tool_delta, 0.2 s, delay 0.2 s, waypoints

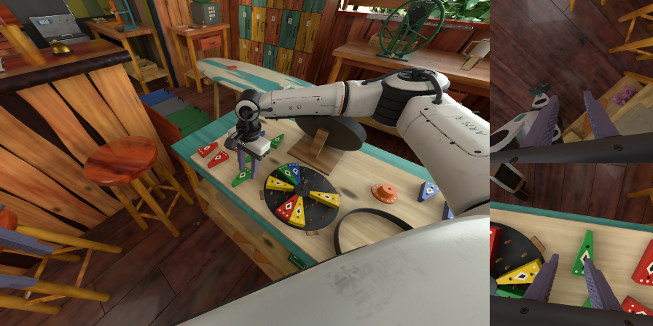R 12 467 370, 1 100 -1, -74 1 67, 45. L -413 373 59, 0 100 0, -19 0 98, 45. Base. Head -18 49. Camera 556, 0 75 66, 100 0 0

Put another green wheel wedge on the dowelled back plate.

R506527510499500500500 L500500500500500499500 B500500500
